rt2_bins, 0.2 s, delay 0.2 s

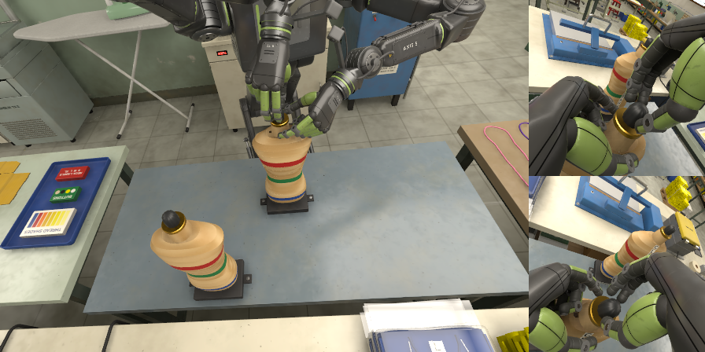R 425 -118 369, 0 -1 -100, 81 -58 1, 25, tips 15 27 124, 24 68 125, 6 67 125, -10 43 56, -22 42 51. L 425 -108 326, -29 -84 -45, -95 33 0, 36, tips 15 -11 124, 15 -82 126, 6 -43 74, -10 -40 66, -21 -39 60. Base. Camera 881 -232 738, -62 8 -78, 27 96 -11

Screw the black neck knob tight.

0 128 128 127 129 129 209 173 128 127 128 128 128 128 128 129 128 128 126 132 128 127 131 128 127 128 128 128 128 157 128 128 128 128 128 128 128 128 128 128 128 128 128 128 128 128 128 128
